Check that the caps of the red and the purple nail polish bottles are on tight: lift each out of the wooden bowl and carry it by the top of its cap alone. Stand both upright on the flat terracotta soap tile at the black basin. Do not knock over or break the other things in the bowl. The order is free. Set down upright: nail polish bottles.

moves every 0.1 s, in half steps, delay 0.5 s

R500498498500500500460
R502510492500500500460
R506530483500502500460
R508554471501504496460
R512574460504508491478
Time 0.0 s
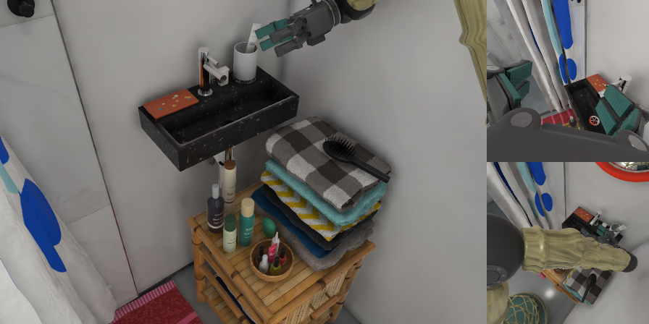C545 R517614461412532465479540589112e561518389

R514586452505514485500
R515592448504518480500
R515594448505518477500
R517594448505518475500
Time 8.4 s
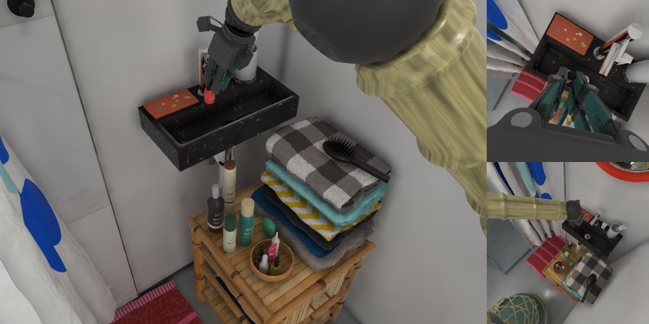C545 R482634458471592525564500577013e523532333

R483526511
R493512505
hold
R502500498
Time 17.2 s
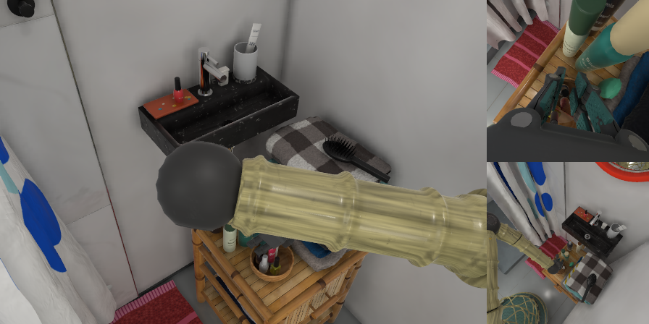C545 R522742413465591523554500584013e491598339

R500454500
R500444500
R502438500
R500442500e517440495
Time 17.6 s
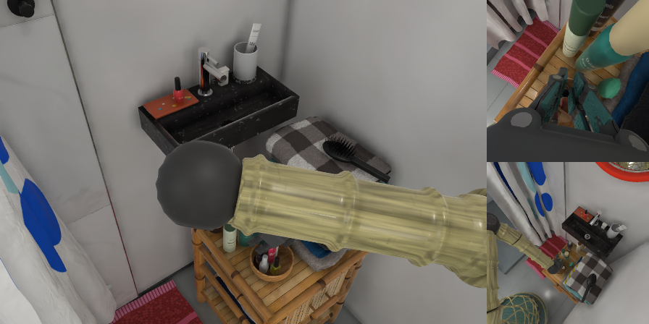C545 R522739413465591523554500584013e491597338

R500452500e515448495
R500468500e511466496
Re504486499
hold
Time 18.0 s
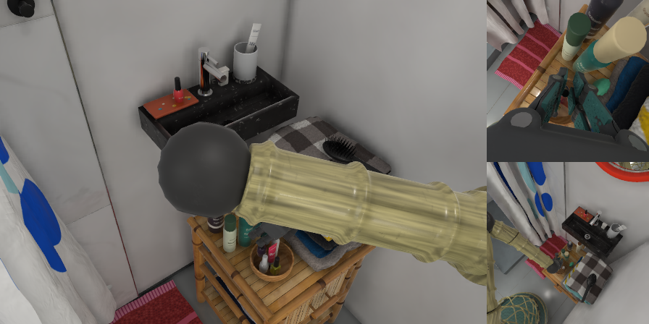C545 R522729413465591523554500584013e494586336

hold
hold
R500476500
R498452502
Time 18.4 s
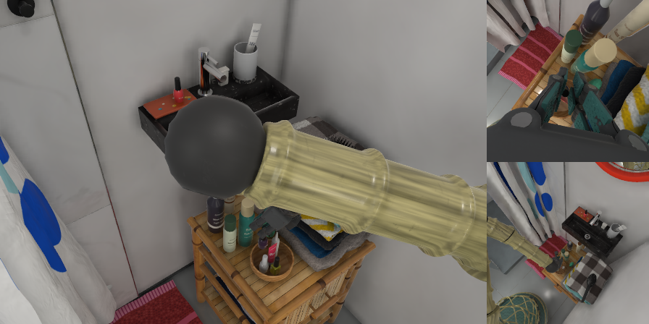C545 R522721413465591523554500584013e496578336

R491426506
R483410513
R473402521500502500500e554390495
R466402528e562390499
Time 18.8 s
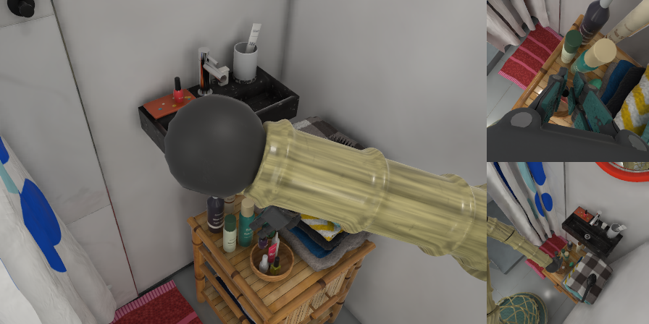C545 R521718413465591523554500584013e497576335

R463402531500504500500e566396497
R463402531500504500500
R463400529500504500500
R463402529500504500500
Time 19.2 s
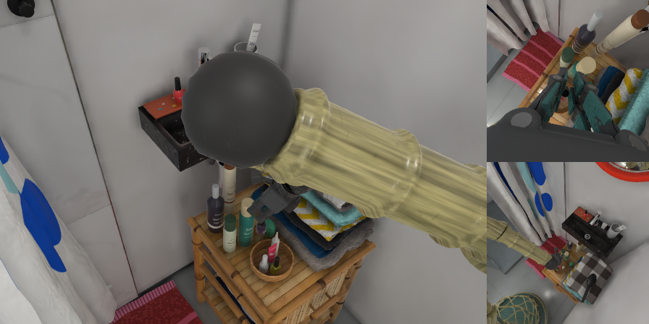C545 R517699416465591523554500584013e505556333

R463402531500504500500
R461404531500504500500
R459406532500504500500
R454406533502504500500
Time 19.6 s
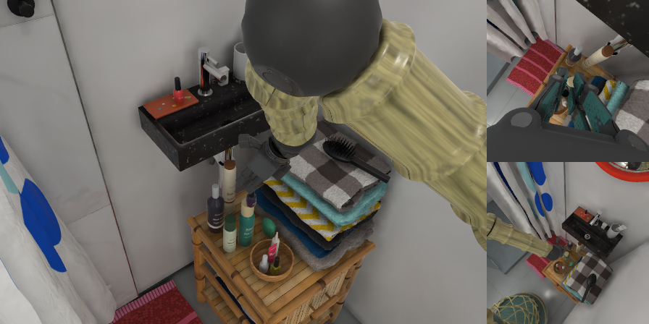C545 R508678423465591524557500582013e520535333

R451412537502504500500
R446414542500506500500
R441420547
R436430550502504502500
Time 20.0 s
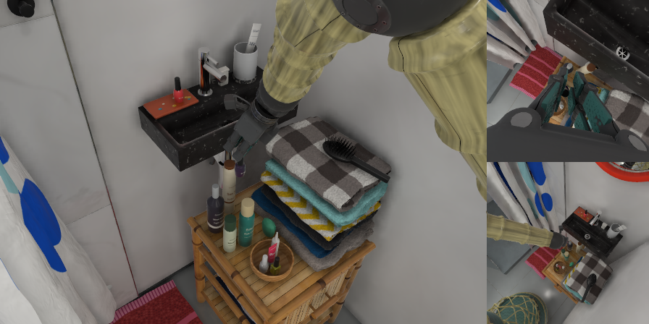C545 R501659429466591524559500581013e532522330

R429446555502504502500
R422458561500504502500
R417478566500504500500
R417498566
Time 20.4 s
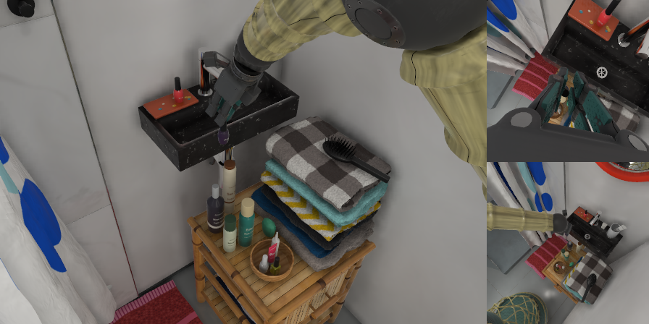C545 R487639440468591525562500579013e531524324

R417514564
R422526561
R436538550
R454546535
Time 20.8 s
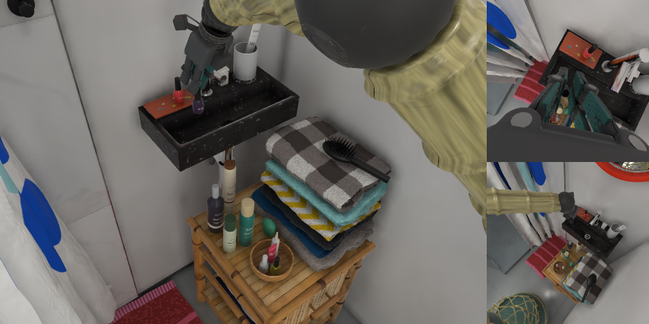C545 R470632453469591526564500577013e523532330

R473540521
R488528510502500502500
R496512501
hold
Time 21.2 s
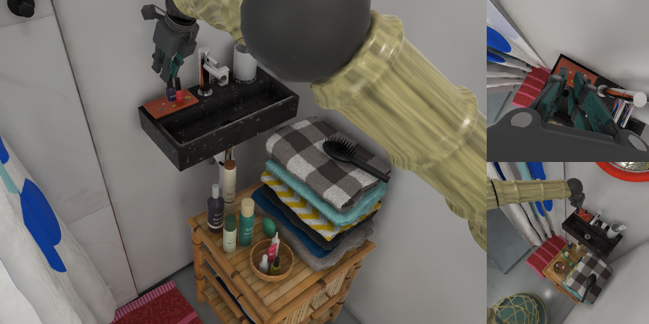C545 R454638465469591526564500577013e514543343

R502500498
hold
hold
hold
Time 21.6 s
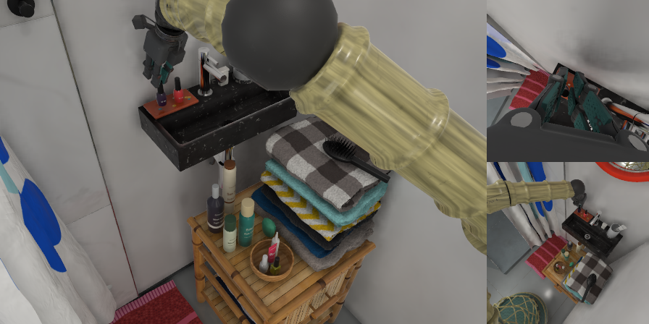C545 R451643467468591527564500577013e511548347

hold
R500496498
hold
R500498498
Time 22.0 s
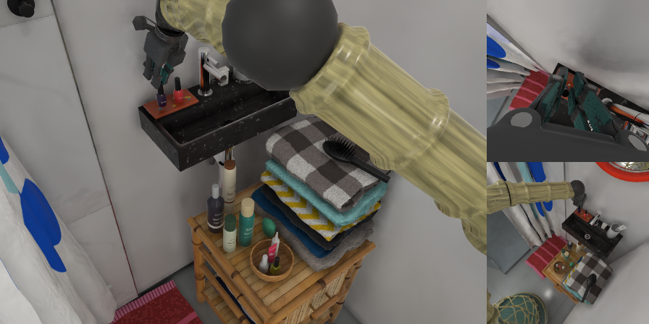C545 R451644467468591527564500577013e511548347

hold
hold
R500506500
R502514500
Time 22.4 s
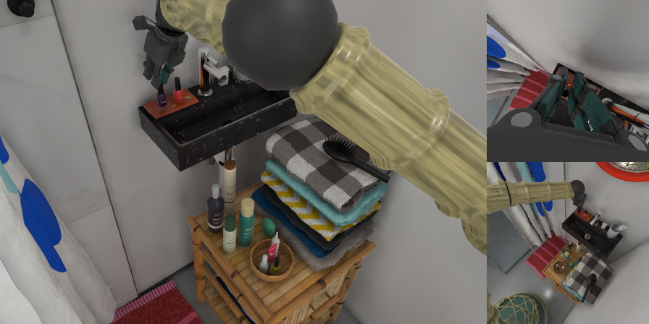C545 R451643467468591527564500577013e511548347

R502518500
R500514500
R500508498
R500506498
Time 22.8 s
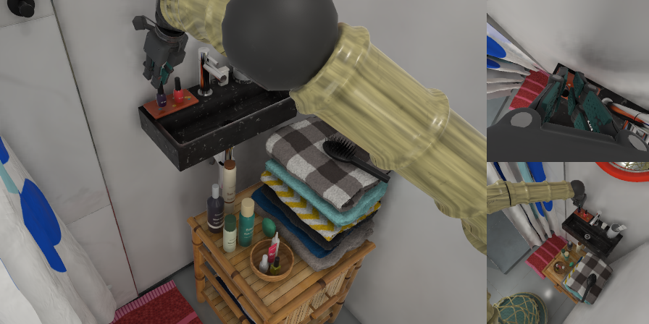C545 R451644467468591527564500577013e511548347

hold
hold
R500500500500500500500
hold
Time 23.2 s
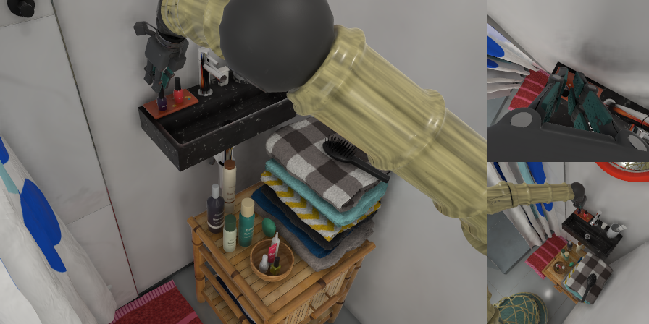C545 R452647467468591527564500577013e511549347

hold
hold
R500500500500500500519
hold
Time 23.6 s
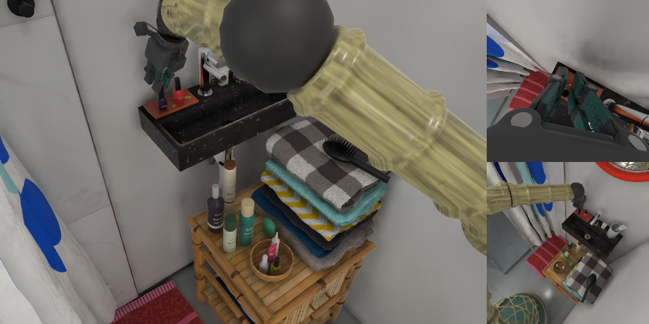C545 R452647467468591527564500577013e511549347

hold
hold
R500494498
R503482495
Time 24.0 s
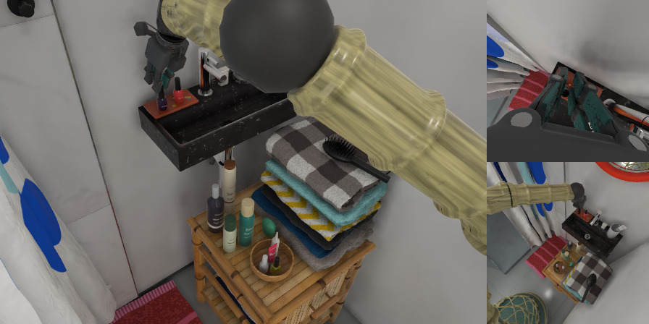C545 R452647467468591527564500577027e511549347

R510466490500500500540
R518446481500500500540
R527434467500500500540
R539440449500500500540
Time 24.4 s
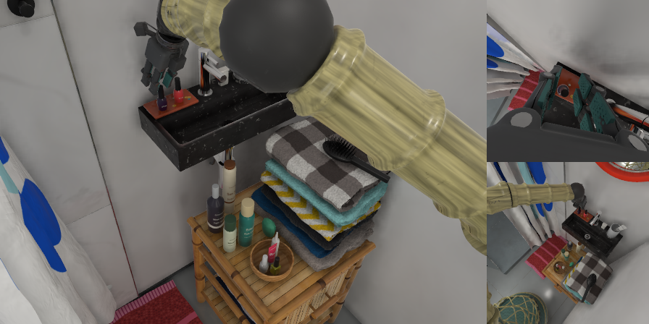C545 R452647467468591527564500577032e511549347

R548450438500500500539
R548460436
R540468445
R529480461
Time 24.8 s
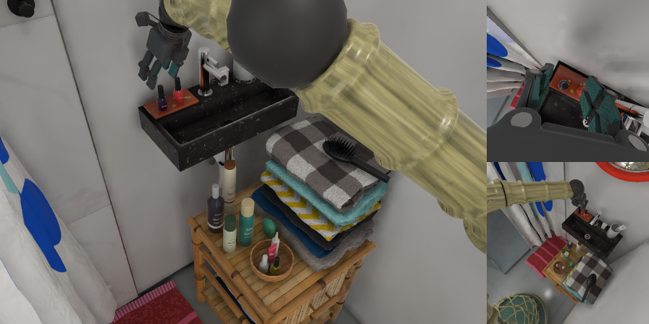C545 R455637463467591527564500577073e514543341

R519488477
R508496489
hold
hold
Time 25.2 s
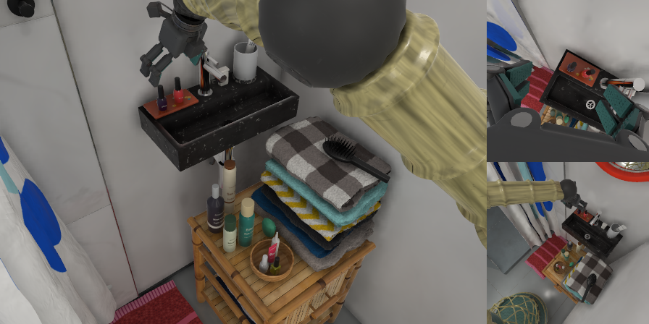C545 R466627450467590527564500577112e521534328

hold
hold
hold
hold
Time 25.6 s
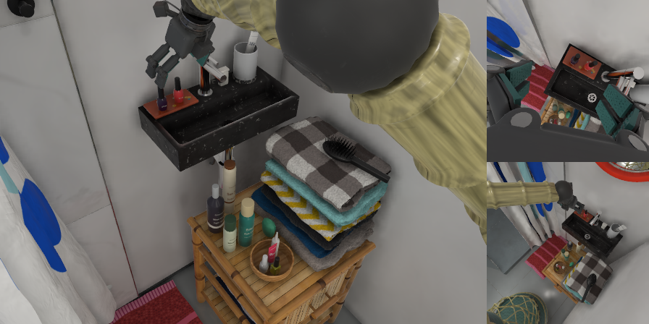C545 R467626448467591527564500577112e522533324

hold
hold
hold
hold
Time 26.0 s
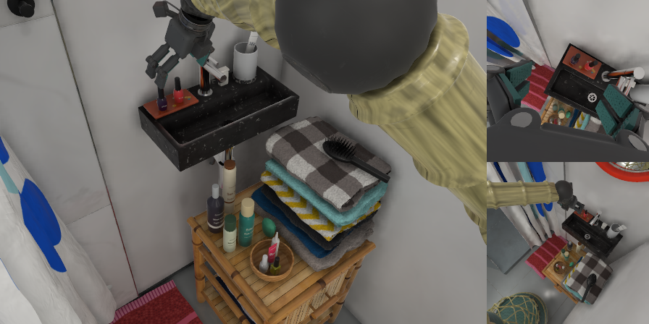C545 R467626448468591527564500577112e522533324

hold
hold
hold
hold
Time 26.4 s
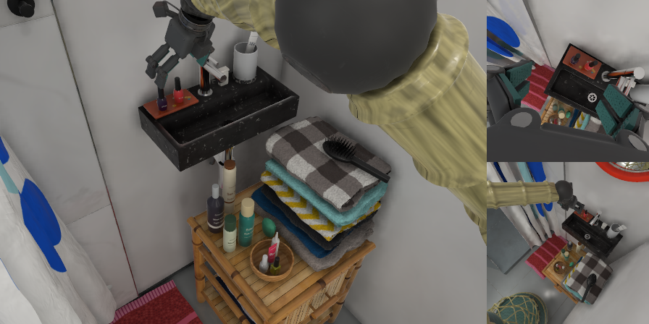C545 R467626448468591527564500577112e522533324

hold
hold
hold
hold
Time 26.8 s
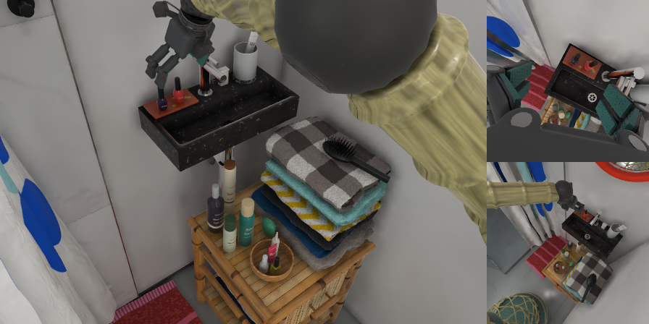C545 R467626448468591527564500577112e522533324

hold
hold
hold
hold
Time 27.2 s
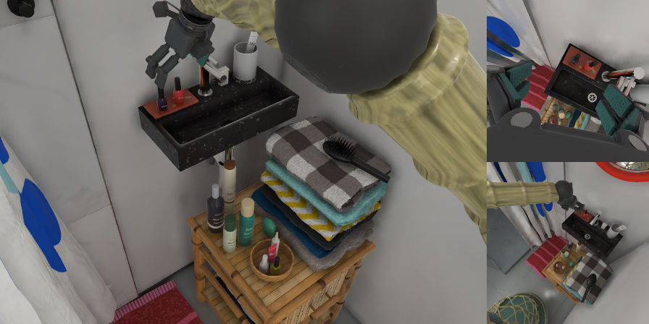C545 R467626448468591527564500577112e522533324

done
